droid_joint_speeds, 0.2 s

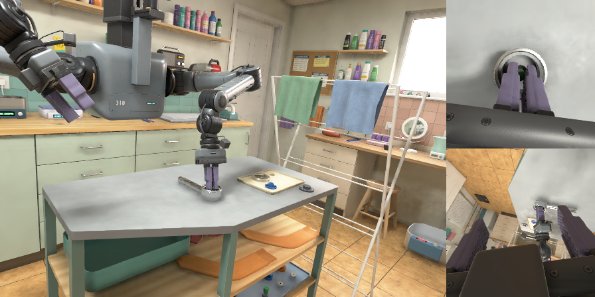R joints 43 99 -18 123 -67 32 -138, 410 -359 288, 38 51 -77, -91 8 -40, 94. L joints 101 22 -111 110 -61 -14 -29, 483 35 44, 32 -15 -94, -43 -90 0, 10. Torso joints 604. Base. Camera 1055 -629 380, -62 75 -23, 76 65 10

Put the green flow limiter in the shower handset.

[0.00, 0.00, 0.00, 0.00, 0.00, 0.00, 0.00, 0.00, 0.00, 0.00, 0.00, 0.00, 0.00, 0.00, 0.00, 0.73, 0.000, 0.000, 0.000, 0.00]
